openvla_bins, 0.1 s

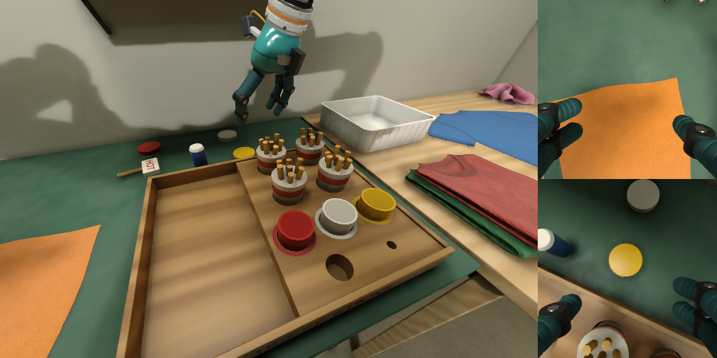R -20 -136 382, -28 55 79, 67 -48 57, 77, tips 0 -48 145, 12 46 147, -12 47 147. L -374 -7 192, -2 64 77, 100 -6 7, 77, tips 0 48 145, 12 -46 146, -12 -46 146. Base. Head -20 40. Camera 271, 0 -76 -64

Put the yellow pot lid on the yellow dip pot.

122 134 139 123 132 123 157 128 128 128 128 128 128 128 128 128 128 128 128 128 128 128 156 128 128 128 128 128 128 128 128 128 128 128 128 128 128
